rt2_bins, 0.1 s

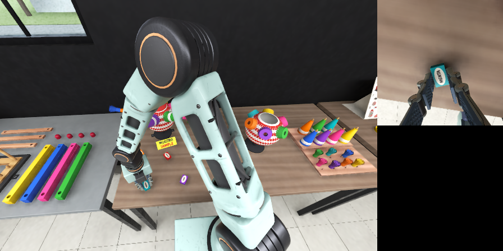R 275 308 9, 0 1 -100, 43 -90 -1, 27. Base. Camera 1 129 661, 70 -5 -71, -7 -100 0

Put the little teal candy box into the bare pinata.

0 128 128 132 128 128 128 211 128 128 128
